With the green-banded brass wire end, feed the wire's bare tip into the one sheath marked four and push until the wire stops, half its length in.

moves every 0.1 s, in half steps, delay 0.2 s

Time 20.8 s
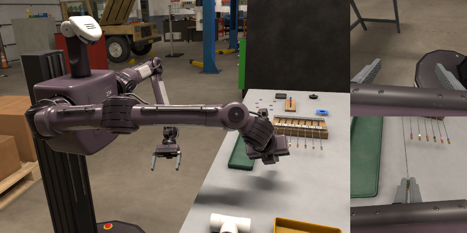C520 R575613452542568559590473467005e463562426 L481674548485547413403510522110e467568633

R491482486496500501500
R493478490494500502500
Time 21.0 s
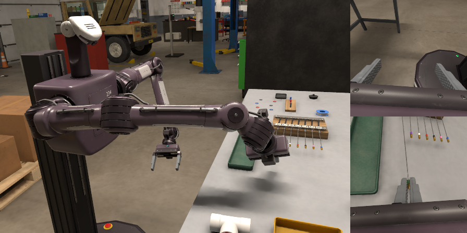C520 R574613451542568559590472467005e463562426 L480674547485547413403510522110e467568633

R493476492492500502500
R494476496492500502500
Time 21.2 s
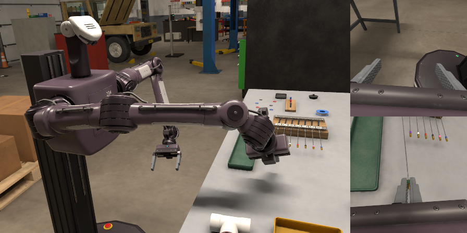C520 R574611449542569558590473467005e463560426 L480674547485547413403510522110e467568633

R495478497492500502500
R497484499
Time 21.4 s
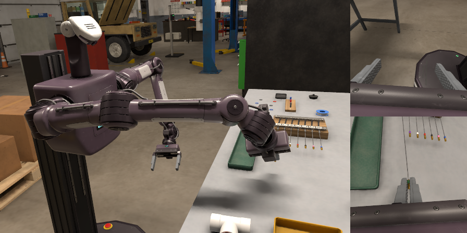C520 R573608448541571556591472468005e463558427 L480674548485547413403510522110e467568633

R498492501498500501500
R496500501
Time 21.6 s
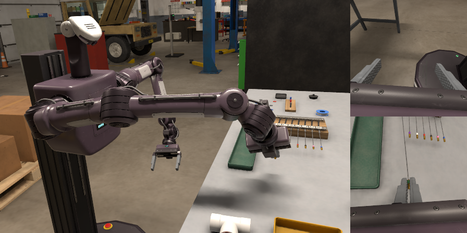C520 R573606448541573554591472469005e463557428 L480674548485547413403510522110e467568633

R496504501
R496504501501500497500
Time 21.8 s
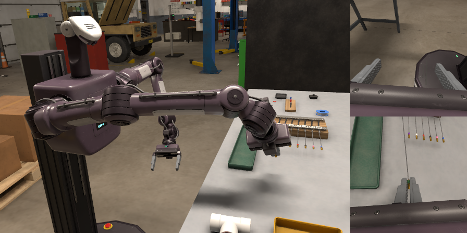C520 R574605448540574554591472469005e464556430 L480674548485547413403510522110e467568633

R496502501504500499500
R496502501
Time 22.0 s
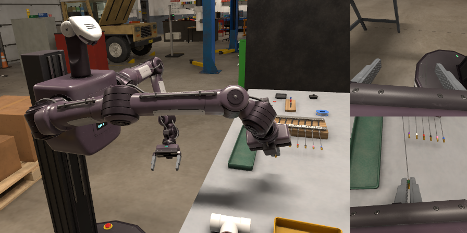C520 R574606448540574554591472469005e464556430 L481674548485547413403510522110e467568633

hold
hold
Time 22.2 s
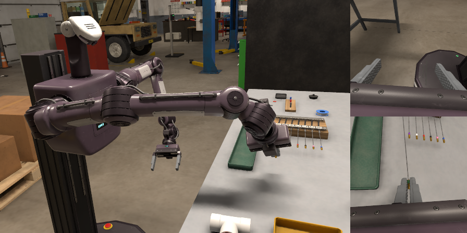C520 R574606448541573554591472469005e463557429 L480674547485547413403510522110e467568633

hold
hold
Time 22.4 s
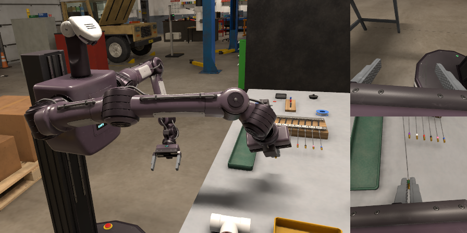C520 R574607449541573555591473469005e464557429 L480674547485547413403510522110e467568633

hold
hold
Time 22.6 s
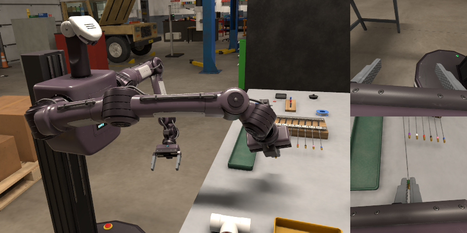C520 R574607449541573555591473469005e464557429 L480674548485547413403510522110e467568633

hold
hold
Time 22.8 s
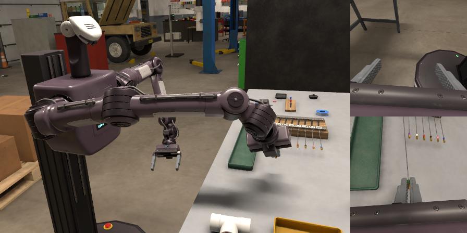C520 R574607449541573555591473469005e464557429 L480674548485547413403510522110e467568633

hold
hold
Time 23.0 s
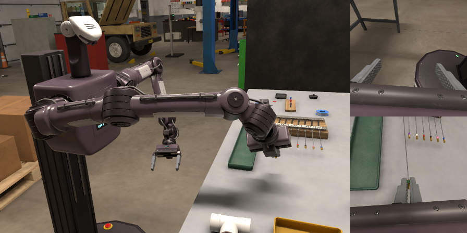C520 R574607449541573555591473469005e464557429 L480674548485547413403510522110e467568633

hold
hold
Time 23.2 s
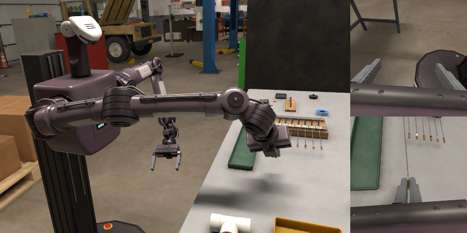C520 R574607449541573555591473469005e464557429 L480674548485547413403510522110e467568633

hold
hold
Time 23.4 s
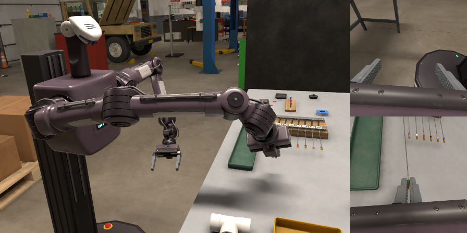C520 R574607449541573555591473469005e464557429 L480674548485547413403510522110e467568633

hold
hold
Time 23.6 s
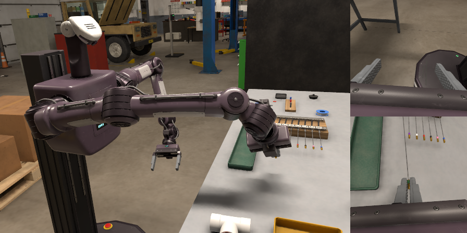C520 R574607449541573555591473469005e464557429 L480674548485547413403510522110e467568633

hold
hold
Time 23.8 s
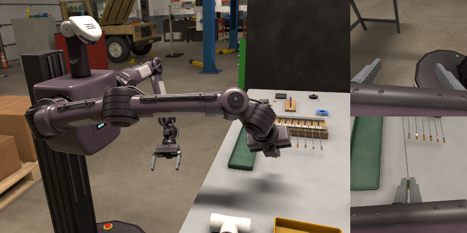C520 R574607449541573555591473469005e464557429 L480674548485547413403510522110e467568633

hold
hold
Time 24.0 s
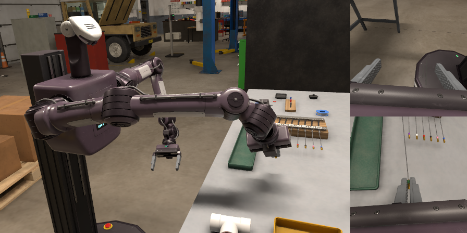C520 R574607449541573555591473469005e464557429 L480674548485547413403510522110e467568633

hold
hold
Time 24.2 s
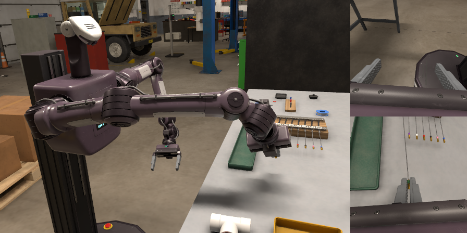C520 R574607449541573555591473469005e464557429 L480674548485547413403510522110e467568633

hold
hold
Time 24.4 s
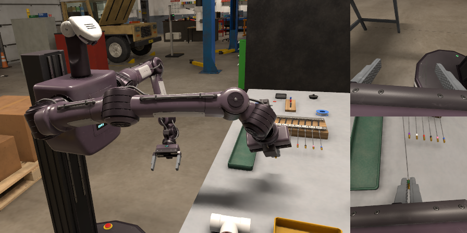C520 R574607449541573555591473469005e464557429 L480674548485547413403510522110e467568633

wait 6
R496500501
R497502503501500497500
R497502505
R499502503502500499500
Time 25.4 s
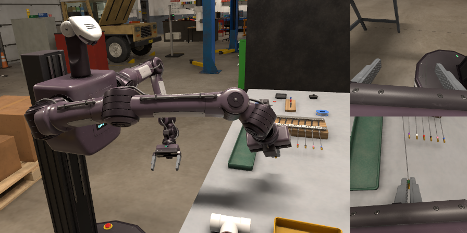C520 R574607449541573555591472469005e464557429 L480674548485547413403510522110e467568633

R499500504
R497500505
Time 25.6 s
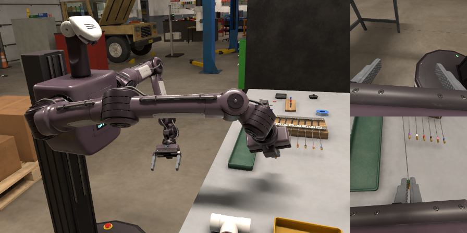C520 R574607449541572555591472469005e464558429 L480674547485547413403510522110e467568633

R497500503
hold
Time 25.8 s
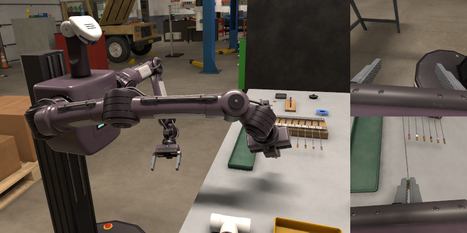C520 R575608450541572556591472469005e464558429 L481674548485547413403510522110e467568633

R496498499502500499500
hold
hold
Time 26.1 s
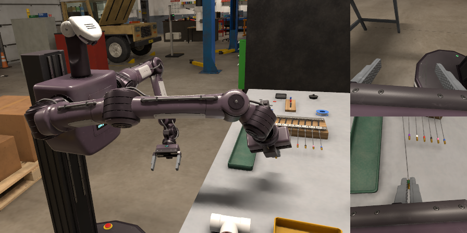C520 R575608450541572556591472469005e464558430 L480674548485547413403510522110e467568633

hold
R496500501
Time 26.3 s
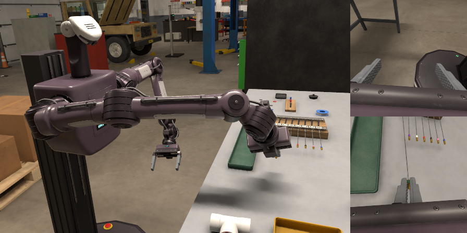C520 R575607450541572556591472469005e464558429 L480674548485547413403510522110e467568633

hold
R497500503
R497498505
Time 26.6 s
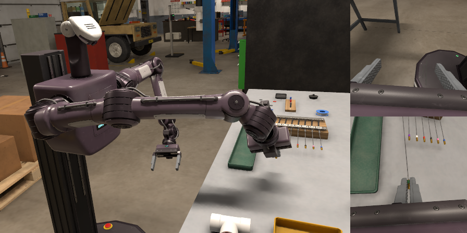C520 R575608450541572556591472469005e464559429 L480674548485547413403510522110e467568633

R498498507
R498500507
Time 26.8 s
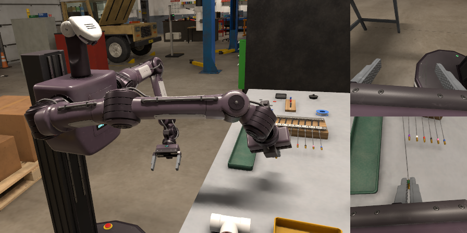C520 R575608451541572556591472469005e464559430 L480674548485547413403510522110e467568633

R498500507
R498498507
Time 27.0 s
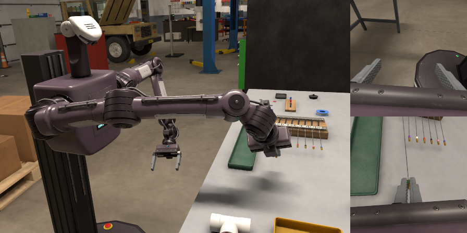C520 R575608452541572556591472469005e465559430 L480674548485547413403510522110e467568633

R497498505
hold
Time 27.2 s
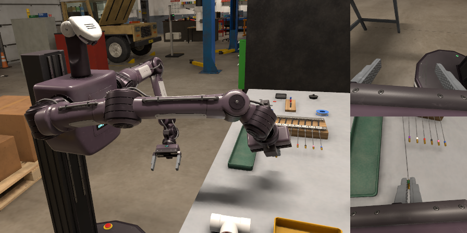C520 R575608452541572556591472469005e465559431 L481674548485547413403510522110e467568633

R494500502
hold
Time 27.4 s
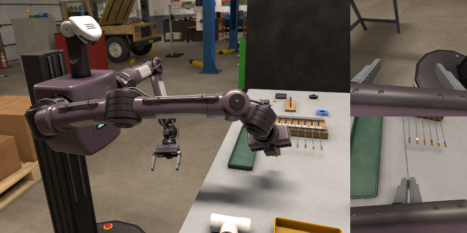C520 R576608453541572556591472469005e465559431 L480674548485547413403510522110e467568633

R496498499
hold
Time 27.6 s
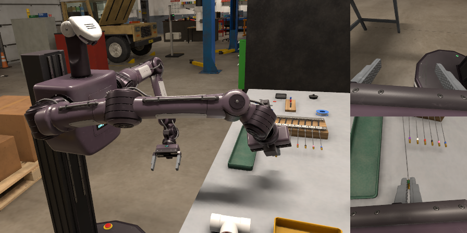C520 R576608453541572556591472469005e465559431 L480674547485547413403510522110e467568633

hold
hold
hold
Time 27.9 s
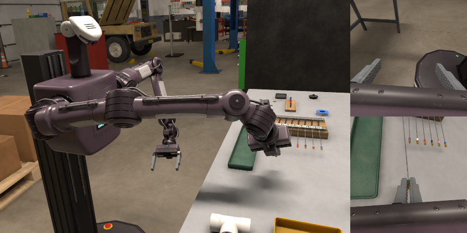C520 R576608453541572556591472469005e465559431 L480674548485547413403510522110e467568633

R496502499
R496504499502500499500
R496504499
R494504500503500497500
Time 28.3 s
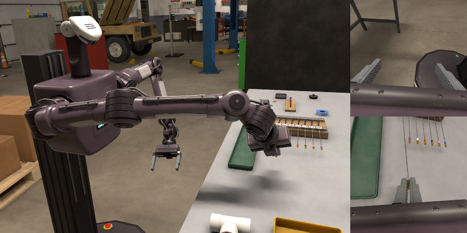C520 R576608453541572556591472469005e465559431 L480674548485547413403510522110e467568633

R494504502
R496504499504500499500
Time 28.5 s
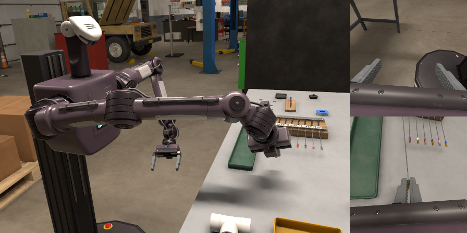C520 R576609453541571557591472468005e464560430 L481674548485547413403510522110e467568633

R498504501
R496504501
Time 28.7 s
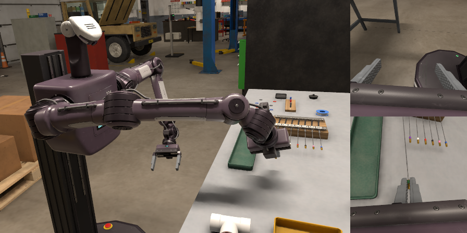C520 R575610453542570557591472468005e464560429 L480674547485547413403510522110e467568633

R496504501502500499500
R496504499504502499500
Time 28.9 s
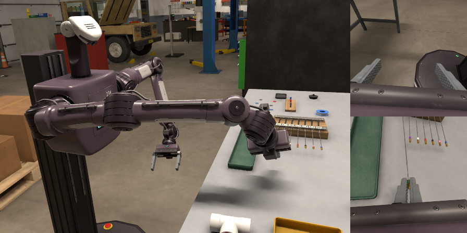C520 R576610453542570558591472468005e464561429 L481674547485547413403510522110e467568633

R496506499
R494506500502500499500
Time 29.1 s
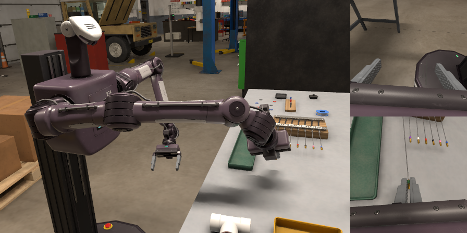C520 R576611454542569559590472468005e464561429 L481674548485547413403510522110e467568633

R494504502
R494502502501500497500
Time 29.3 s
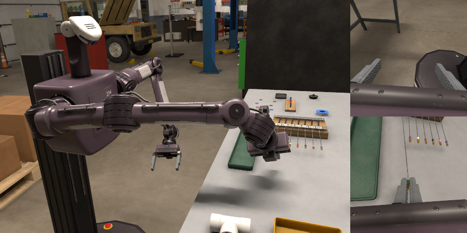C520 R576612454543569559590473467005e464561428 L480674548485547413403510522110e467568633

R493502504
hold
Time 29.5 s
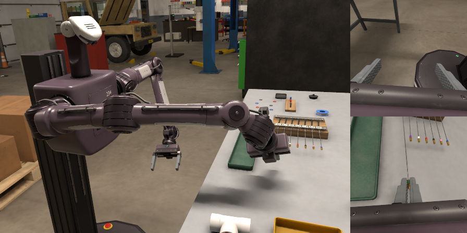C520 R576612454543568559590473467005e464562428 L480674547485547413403510522110e467568633

R494500500
hold
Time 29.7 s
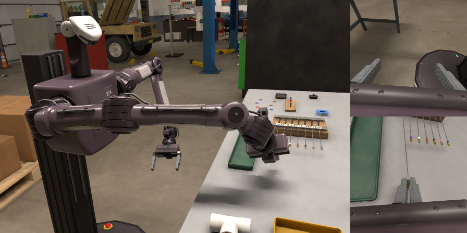C520 R575613454543568560590472467005e463562426 L480674548485547413403510522110e467568633

hold
hold
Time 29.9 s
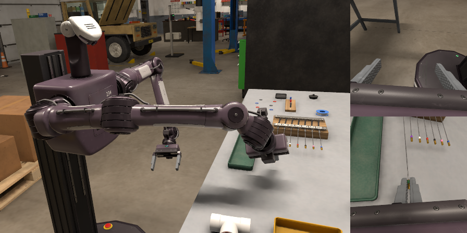C520 R575613454543568560590472467005e463562426 L480674548485547413403510522110e467568633

hold
hold
R497498499
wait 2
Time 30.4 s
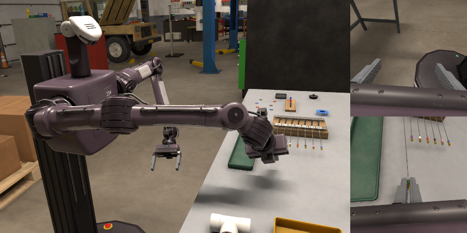C520 R575613454543568560590472467005e463562426 L480674548485547413403510522110e467568633

hold
R496500499
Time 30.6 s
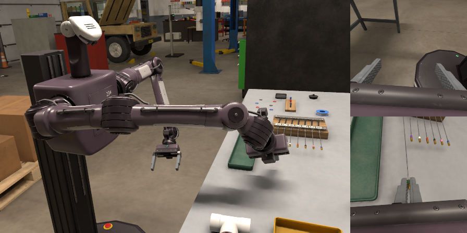C520 R575613454543568560590472467005e463562426 L481674548485547413403510522110e467568633

R496500499502500499500
R496502501
R496502501502500499500
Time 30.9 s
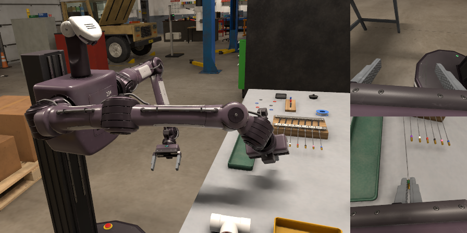C520 R575613454543568560590472467005e463562426 L480674548485547413403510522110e467568633

R497504503502500499500
R499504503504500499500
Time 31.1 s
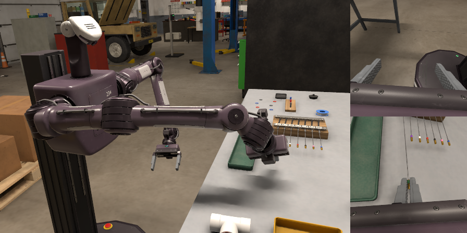C520 R575614455543567560590472466005e463563426 L480674547485547413403510522110e467568633

R499504503
R497506503502500499500
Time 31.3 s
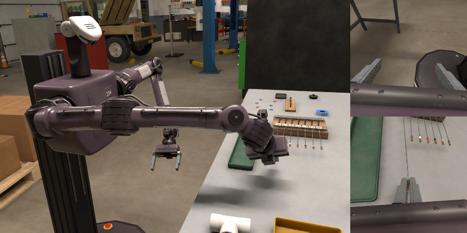C520 R575614455543567561590472466005e463563426 L480674548485547413403510522110e467568633

R497506505504500499500
R497504505
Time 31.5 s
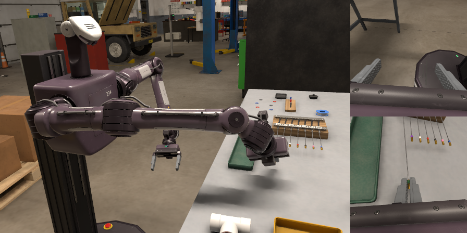C520 R576615455544566561590472466005e464564426 L481674548485547413403510522110e467568633

R498504507501500497500
R499502509501500497500
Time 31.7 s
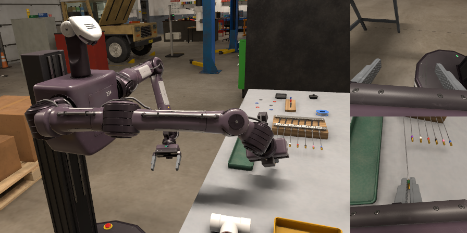C520 R576616456544565562590473466005e464565426 L480674548485547413403510522110e467568633

R499500511501500497500
R501498515499500496500
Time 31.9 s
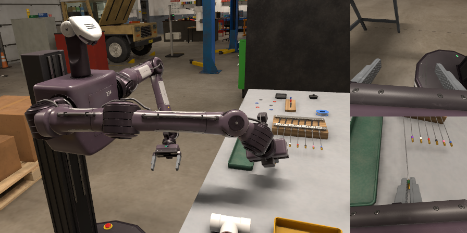C520 R576616457544564563590472465005e464565426 L480674548485547413403510522110e467568633

R501498516498500494500
R504496518498502492500
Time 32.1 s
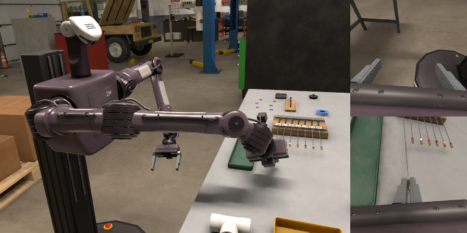C520 R576616458545564563589471466005e464565426 L480674547485547413403510522110e467568633

R502498520496502493500
R501496523495502491500
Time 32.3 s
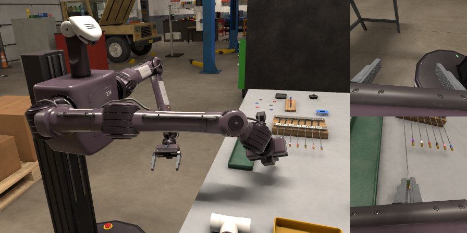C520 R577616460546563562589469466005e464565426 L480674548485547413403510522110e467568633

R504494524497502490500
R504494524498502492500
